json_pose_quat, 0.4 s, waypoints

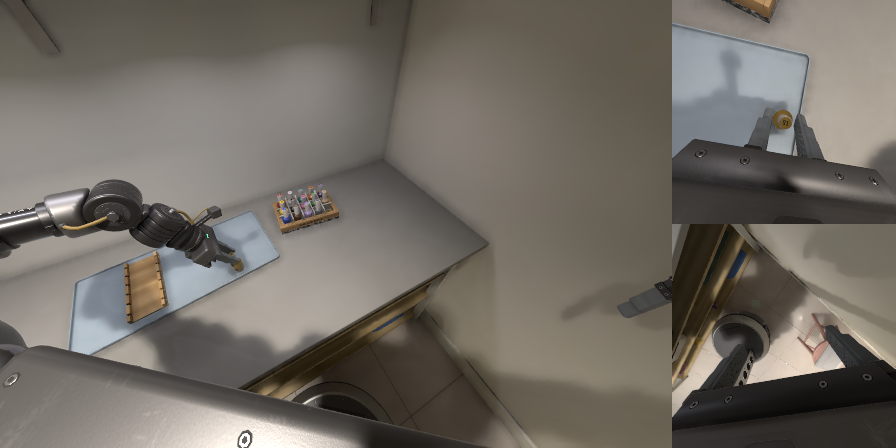R 364 -518 229, 0 0 -100, 0 -100 0, 110. L 438 375 72, 30 -32 -90, -73 -68 0, 30. Base. Head 10 48. Camera 128 14 614, 66 12 -74, 17 -98 0
{"right": {"position": [0.364, -0.518, 0.229], "rotation": [0.001, 1.000, -0.001, 0.000], "gripper": 0.110}, "left": {"position": [0.438, 0.375, 0.072], "rotation": [0.088, 0.893, -0.390, 0.207], "gripper": 0.030}, "base": [0.000, 0.000, 0.000], "head": [0.175, 0.833]}

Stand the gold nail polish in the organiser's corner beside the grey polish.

{"left": {"position": [0.438, 0.375, 0.071], "rotation": [0.090, 0.893, -0.390, 0.203], "gripper": 0.000}, "head": [0.174, 0.833]}
